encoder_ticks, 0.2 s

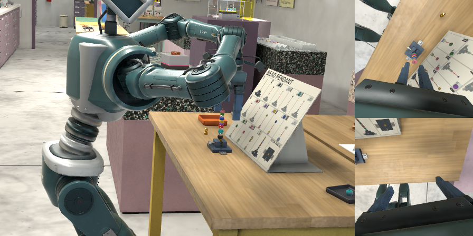R joints 116 78 -89 131 -67 107 -123, 297 -300 1054, 0 -1 -100, 0 -100 1, 110. L joints 111 10 -97 89 -69 88 1, 423 -24 1032, 0 0 -100, 97 24 0, 24. Torso joints 358. Base. Camera -395 -1645 1383, 36 90 -23, 93 -36 6
3371,2934,1039,3542,1281,3262,645,110,3315,2164,949,3060,1265,3049,2057,24,358,0,0,2048

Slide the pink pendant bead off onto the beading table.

3371,2934,1039,3541,1281,3262,645,110,3285,2167,986,3061,1235,3078,1737,24,358,0,0,2048
